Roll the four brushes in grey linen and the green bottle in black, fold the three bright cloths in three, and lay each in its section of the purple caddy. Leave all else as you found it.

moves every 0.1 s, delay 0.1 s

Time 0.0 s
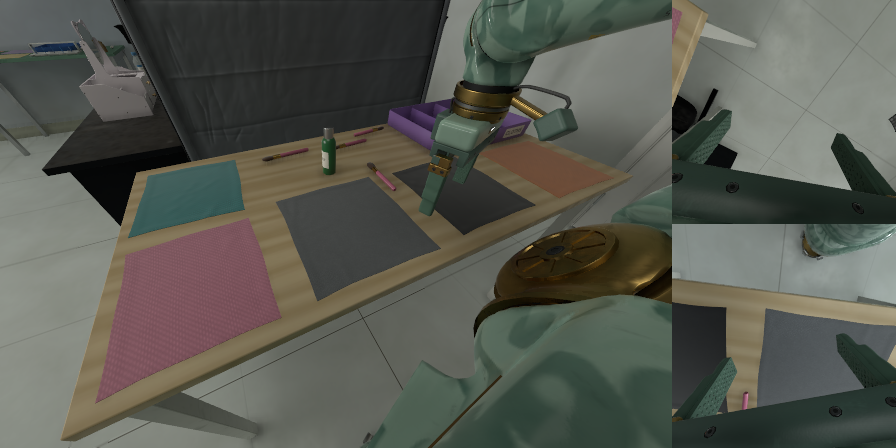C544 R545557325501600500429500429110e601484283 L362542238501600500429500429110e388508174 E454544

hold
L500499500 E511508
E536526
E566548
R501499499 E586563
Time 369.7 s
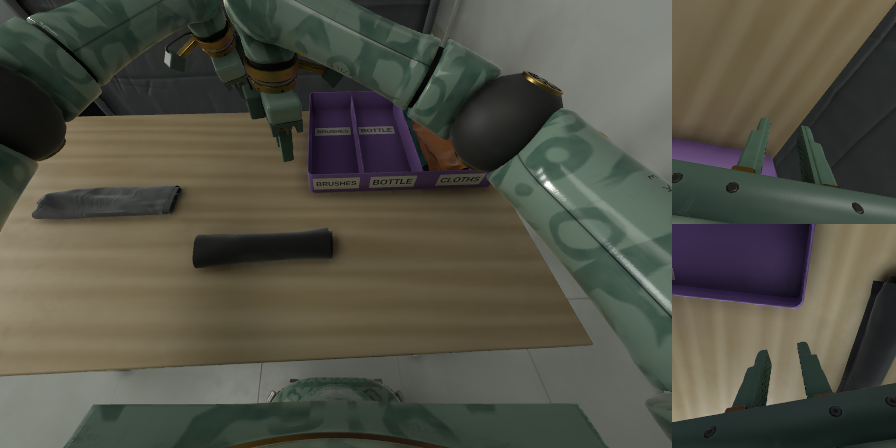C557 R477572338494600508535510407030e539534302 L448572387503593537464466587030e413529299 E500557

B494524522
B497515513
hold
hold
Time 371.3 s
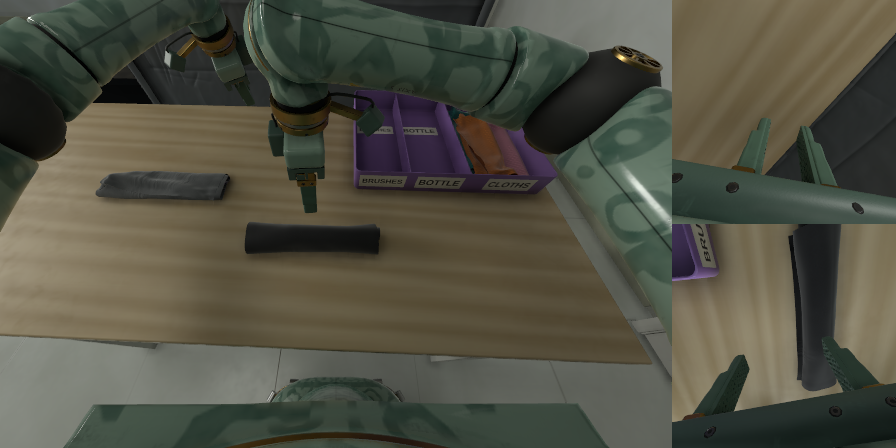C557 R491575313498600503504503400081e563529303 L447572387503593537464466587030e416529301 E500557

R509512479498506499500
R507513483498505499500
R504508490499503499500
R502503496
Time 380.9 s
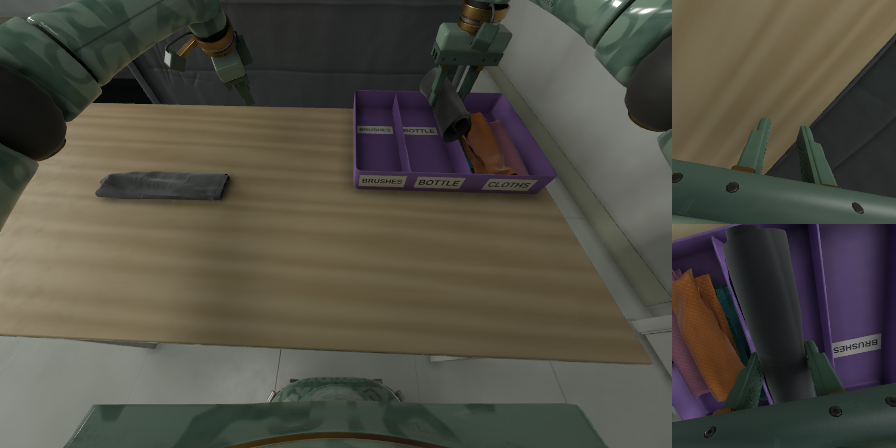C557 R561567369500600500400500504044e578521300 L447572387503593537464466587030e416529301 E500557

hold
hold
hold
hold
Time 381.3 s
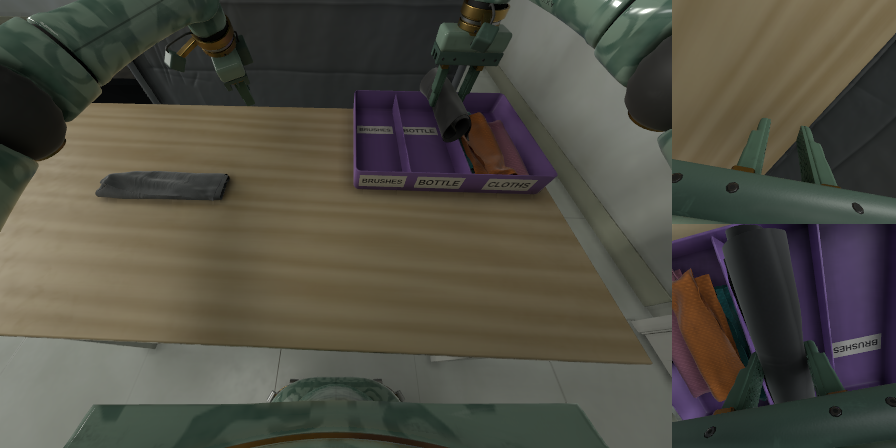C557 R561567369500600500400500504044e578521300 L447572387503593537464466587030e416529301 E500557

hold
R500512501
R501526503
R501531503
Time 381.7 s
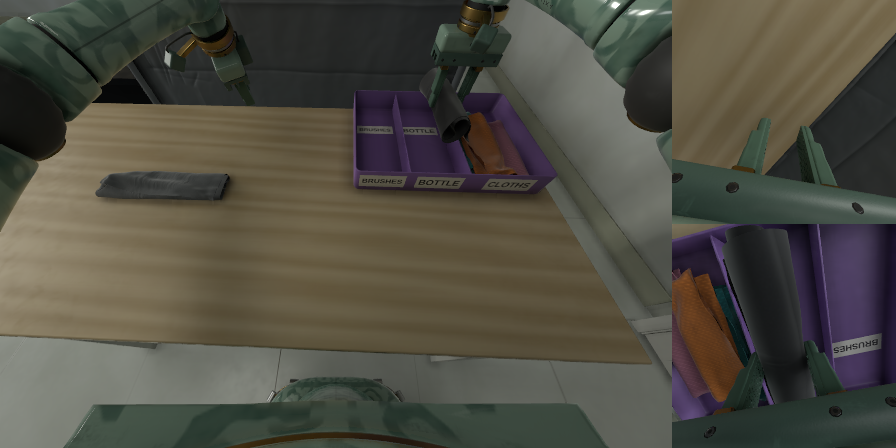C557 R561569370500600500400500504044e578522300 L447572387503593537464466587030e416529301 E500557

R501527503
R500523501
R500521501
R500519501
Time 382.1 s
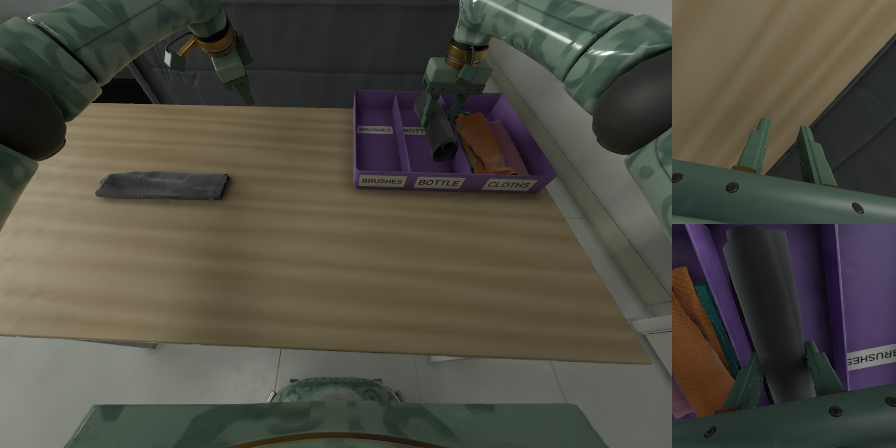C557 R561583371501600500400501504044e577530301 L447572387503593537464466587030e416529301 E500557

R499516500500501501500
R498513500
R497511499
R496508499
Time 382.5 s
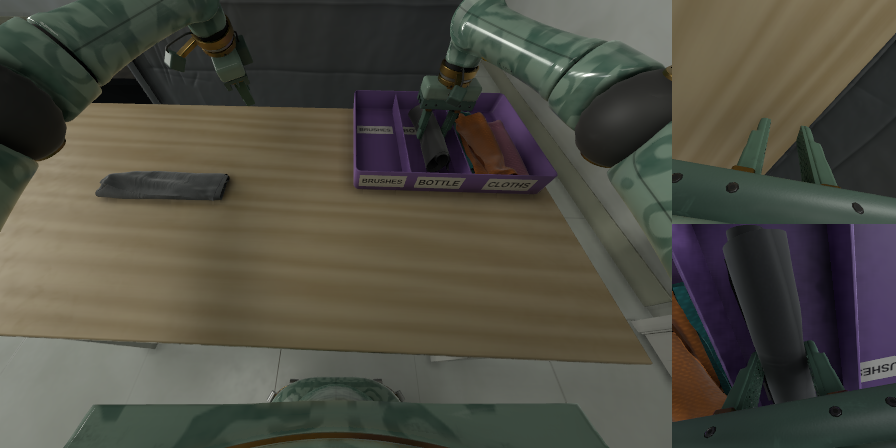C557 R560591371500600499400500505044e577534301 L447572387503593537464466587030e416529301 E500557

R496506499
R497504499
R499503499
R500502499
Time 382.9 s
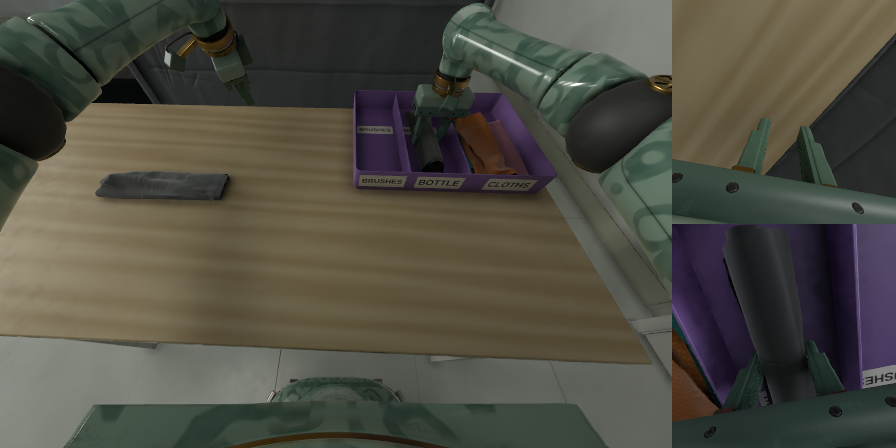C557 R559594371500600500400500505044e576535301 L447572387503593537464466587030e416529301 E500557

hold
R499500500
hold
hold
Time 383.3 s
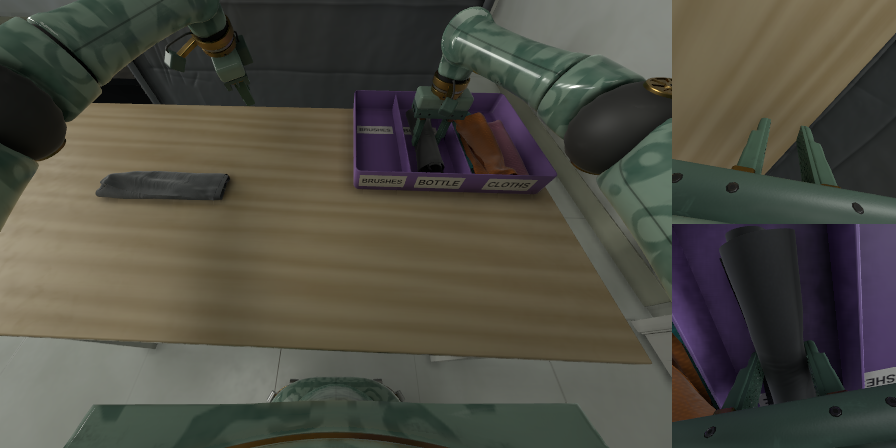C557 R559594372500600500400500505043e576535302 L447572387503593537464466587030e416529301 E500557

hold
R501500499500500500510
R500501499500500500512
hold
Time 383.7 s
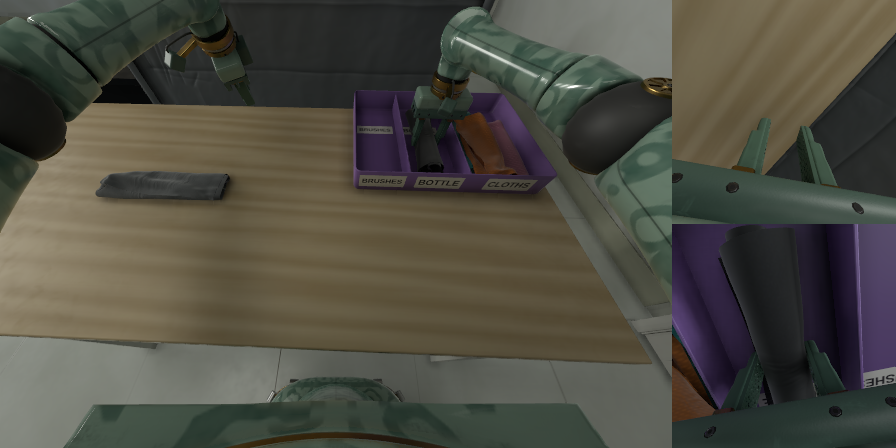C557 R559595371500600500400500505056e576535302 L447572387503593537464466587030e416529301 E500557

R500499499500500500504
hold
R500499500501500500504
hold
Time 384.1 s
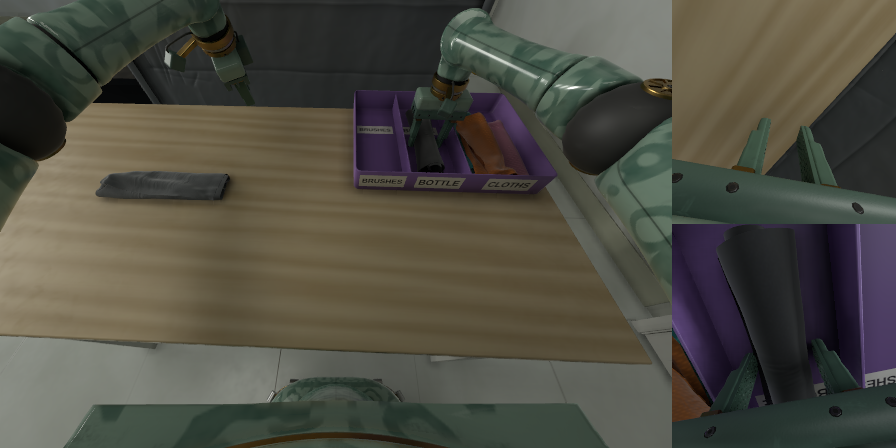C557 R559595371500600500400500505059e576535301 L447572387503593537464466587030e416529301 E500557

R500498499500500500500
R500490499
R500481499
R500477499
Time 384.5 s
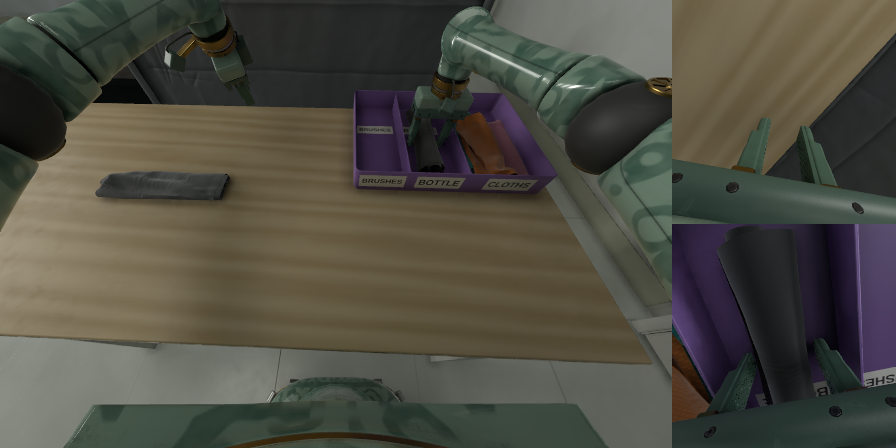C557 R559593371500600500400500505063e576535301 L447572387503593537464466587030e416529301 E500557

R500476499500500500504
R499474497
R498470494500499500505
R498467493e506480497
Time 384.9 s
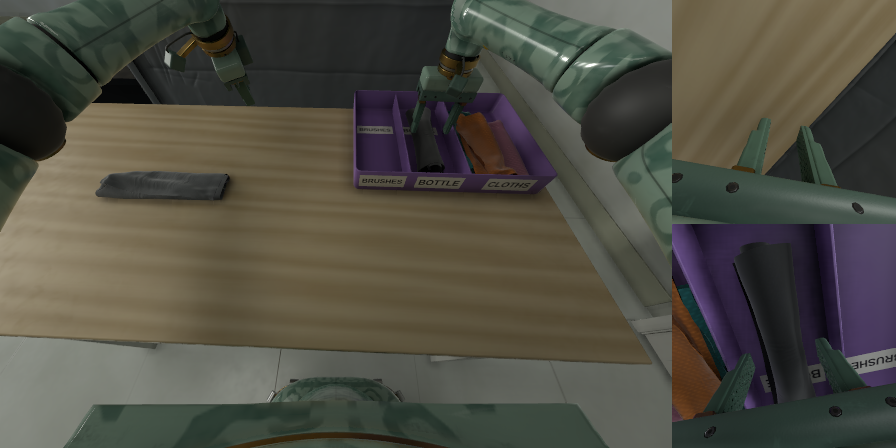C557 R559581371500600500400500505070e578528301 L447572387503593537464466587030e416529301 E500557

R498470493
R499481495
R500493498
hold
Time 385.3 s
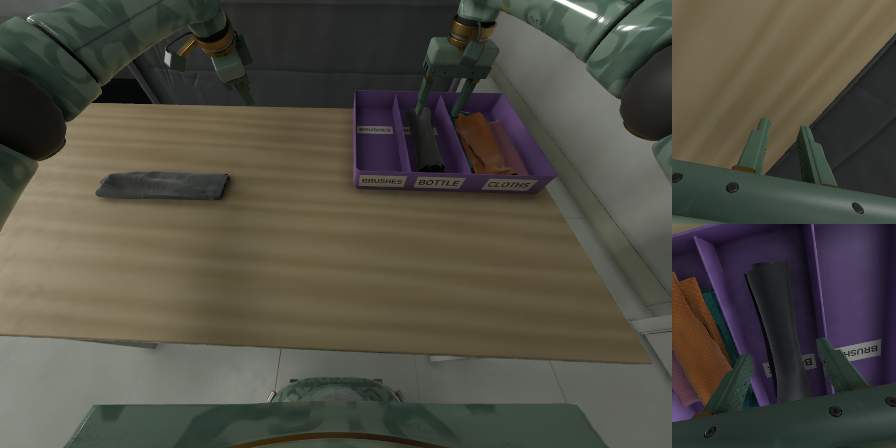C557 R558571369500600500400500504070e580523300 L447572387503593537464466587030e416529301 E500557

hold
R504498485500499500500 L487499488497503501509
R507496470500498500500 L475499478494506502518
R509495463500497500500 L471499473494507501500
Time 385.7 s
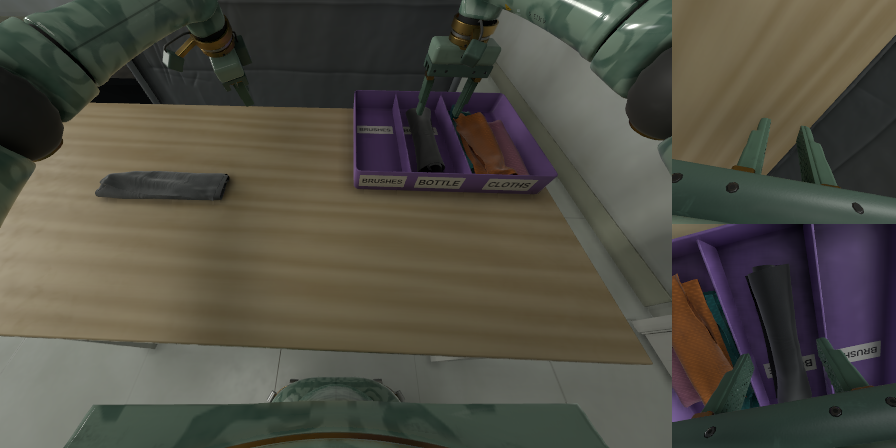C557 R559572364500600500400500503070e588522297 L444572384503594534467468589048e411529299 E500557

R509496462500497500500 L472500472493507501509
R509497463500497500500 L473501473492507502500
R510497463 L474501472492507502509
R509496463499498500500 L475501471493507502500
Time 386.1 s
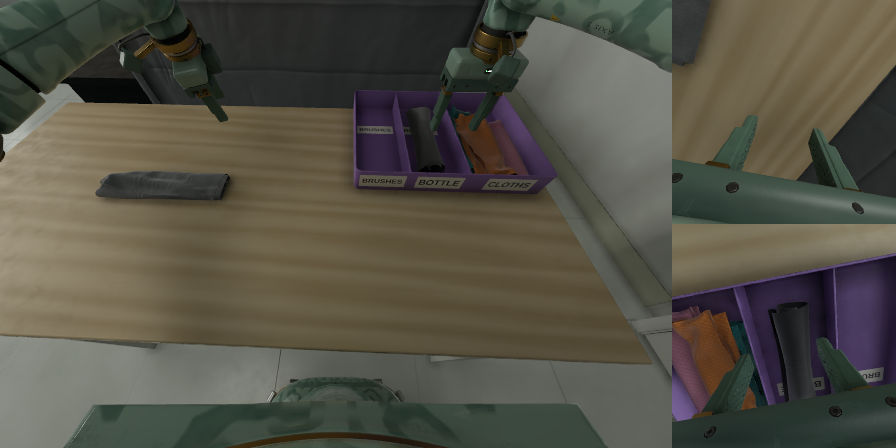C557 R562570349500600501400500499070e604520288 L432572373503597524477477595066e398530293 E500557

R508496463499497499500 L476501471493507502509
R509497463499497499500 L477501471492507502500
R510497463499497500500 L478501471492507502507
R510497463499497500500 L479503471493507502500
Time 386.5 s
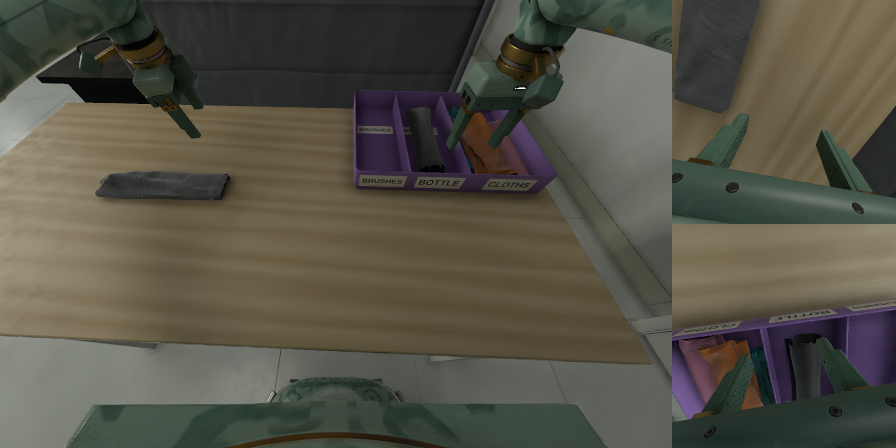C557 R566569333500600501400500495070e615519278 L422573361502599514488486598082e389530287 E500557

R509497463500497500500 L480505471494506501507
R509498463500497500500 L481509470495505501500
R509497463499497500500 L482511470495505501507
R509498463499497499500 L483513470494505501500
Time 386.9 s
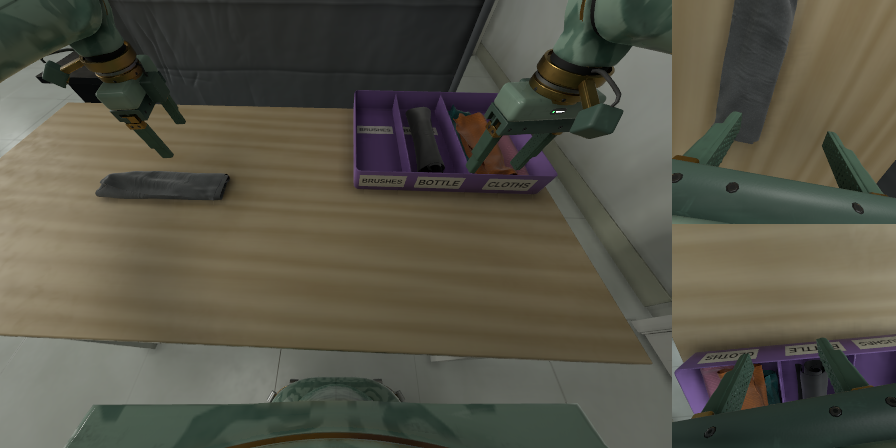C557 R569568317500600501400500490070e623520268 L413576348501600506497494600096e381531279 E500557

R508498466499498499500 L485514471494505502500
R505499478499499500500 L491509482
R502499492 L497503494
L500500499
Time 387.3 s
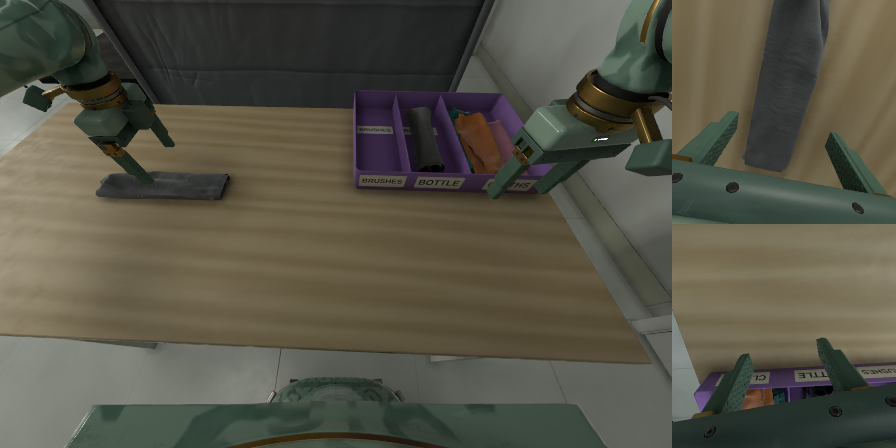C557 R571568306500600501401500488070e627520261 L408581339500600501502499600096e376533274 E500557

hold
hold
hold
R501500499 L499500500
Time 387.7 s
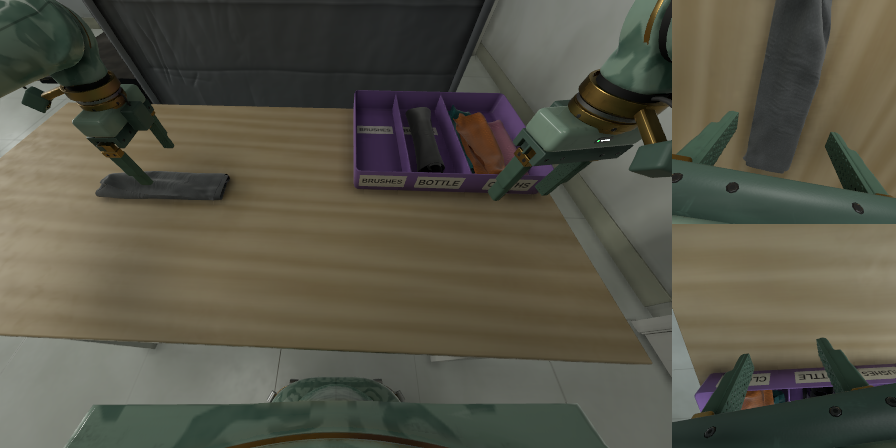C557 R571568306500600500401500488070e627520261 L408581339500600500502500600096e376533274 E500557

hold
R501499499
hold
hold
hold
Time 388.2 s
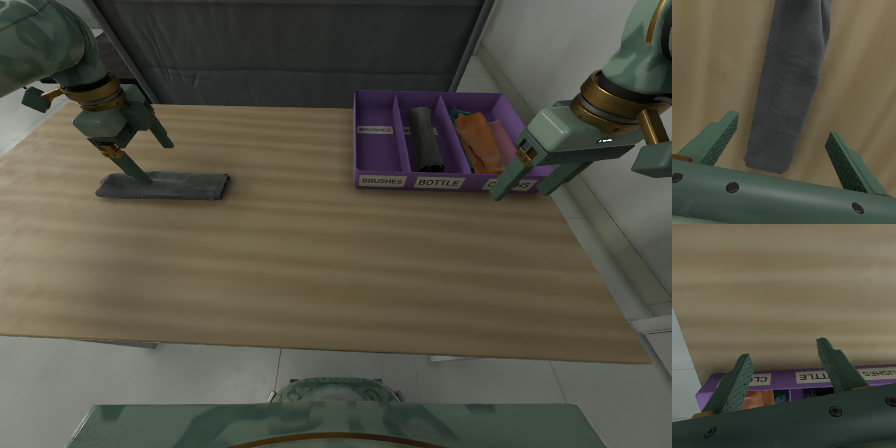C557 R572568306500600500401500488070e627520261 L408581339500600500502500600096e376533274 E500557

L496509498e498501497
L493518498
L494520498
L496519499
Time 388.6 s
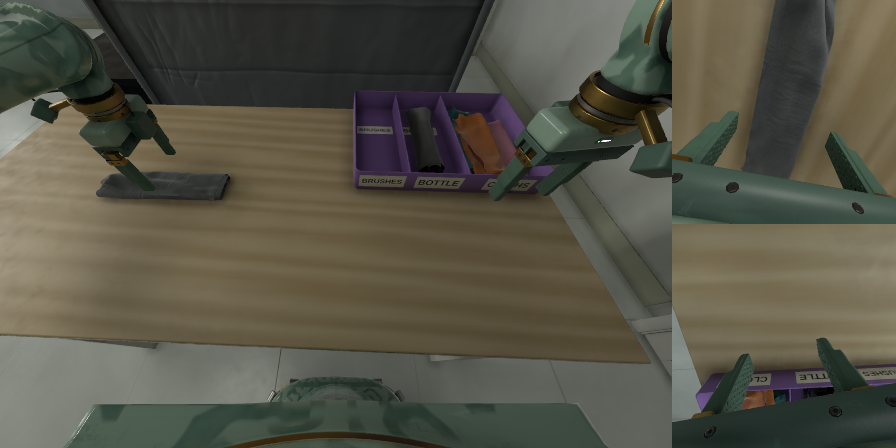C557 R572568306500600500401500488070e627520261 L406586339500600500502500600096e376534273 E500557

L497517499
L498515499500500500497
L499513499
L500511500
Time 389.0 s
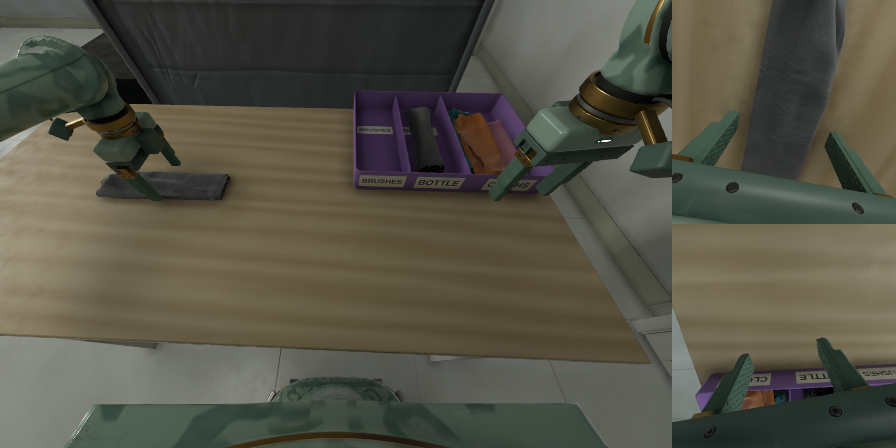C557 R572568306500600500401500488070e627520261 L405594339500600500502500600093e375538273 E500557

L500508500
L500506499
L500504499
L500502500
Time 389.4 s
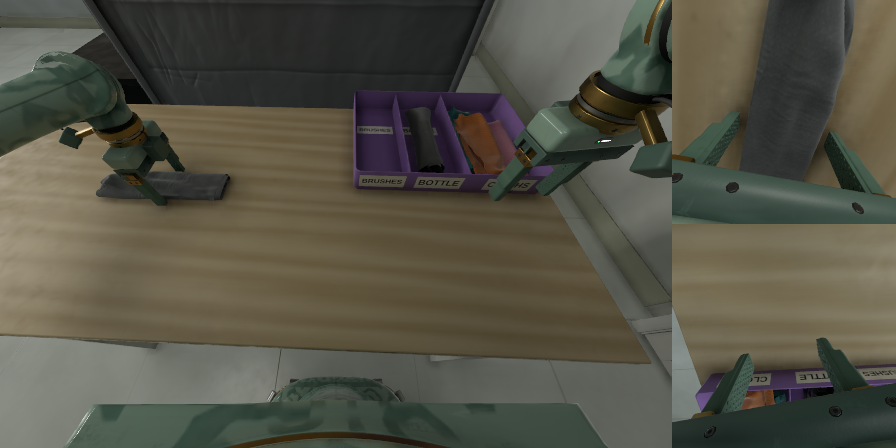C557 R572568306500600500401500488070e627520261 L405597339500600500502500600093e375539273 E500557

hold
hold
hold
L500500499500500500497
hold
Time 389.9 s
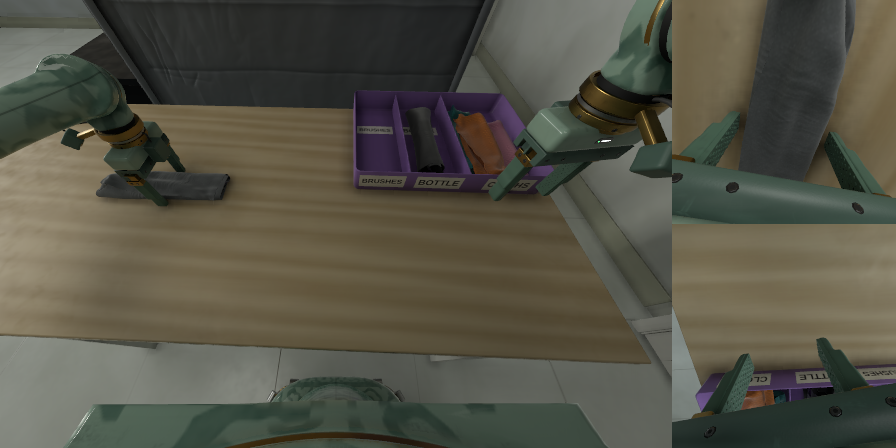C557 R572568306500600500401500488070e627520261 L405598339500600500502500600093e376540273 E500557

L500499499500500500497
hold
L500499500500500500497
hold
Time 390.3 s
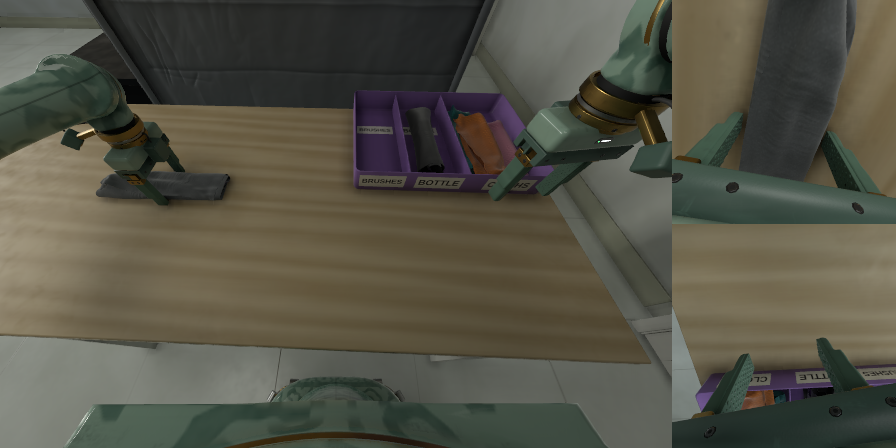C557 R572568306500600500401500488070e627520261 L405598339500600500502500600087e375540273 E500557

L500500499500500500497
hold
L500499499500500500497
L500499500
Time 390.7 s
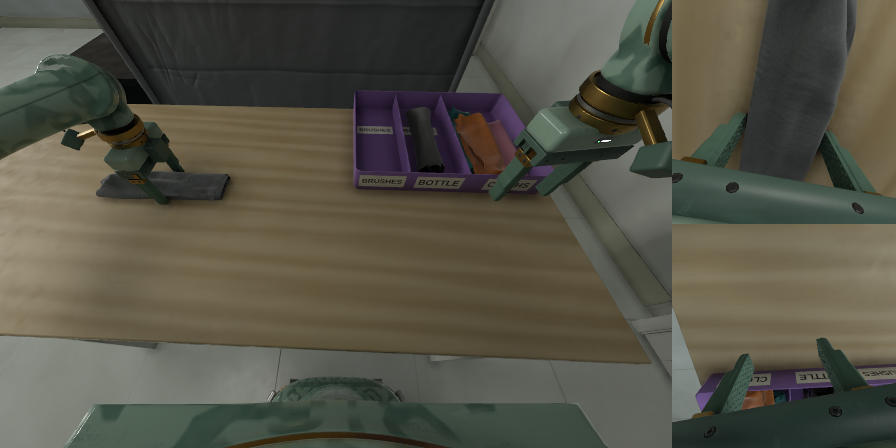C557 R572568306500600500401500488070e627520261 L405598339500600500502500600078e376540273 E500557

L500499500500500500497
hold
hold
hold
L500500500500500500497
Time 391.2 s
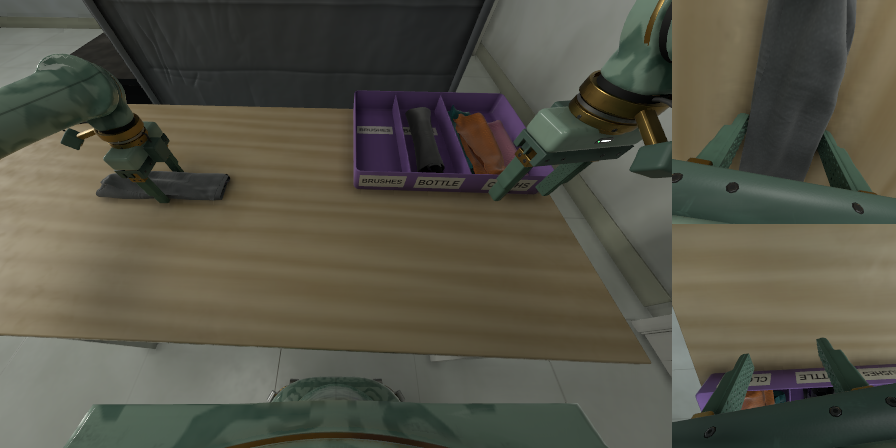C557 R572568306500600500401500488070e627520261 L405598339500600500502500600075e376539273 E500557

hold
L500499499500500500497
L500499499
L500499499501500500497
